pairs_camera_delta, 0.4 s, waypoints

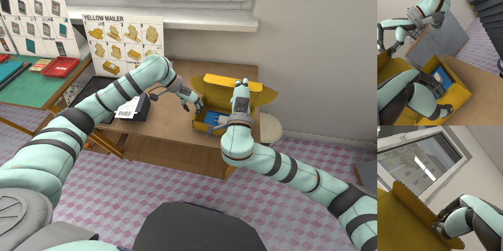R 156 -122 447, 24 -56 79, 4 -81 -58, 0, tips 13 37 102, 17 46 105, 2 47 106. L 15 -59 568, 15 53 84, -94 -19 29, 23, tips 13 -21 104, 18 -57 105, 4 -57 105. Base. Head 14 45. Camera 1243, -6 -52 -85

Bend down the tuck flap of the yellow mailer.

R: position x=+4 y=+8 z=+25 rotation rx=+10.2 ry=+1.6 rz=-2.2 thumb thumb_x=+4 thumb_y=+26 thumb_z=-16 index index_x=-1 index_y=-22 index_z=-11 middle middle_x=+2 middle_y=-15 middle_z=-7 | L: position x=+0 y=+4 z=+7 rotation rx=-0.2 ry=-1.0 rz=+0.5 grip=+3 thumb thumb_x=+0 thumb_y=+0 thumb_z=+0 index index_x=+0 index_y=+0 index_z=+0 middle middle_x=+0 middle_y=-6 middle_z=+3 | base forward=+0 left=+0 turn_left=+0.0 | head pan=-0.1 tilt=+0.0
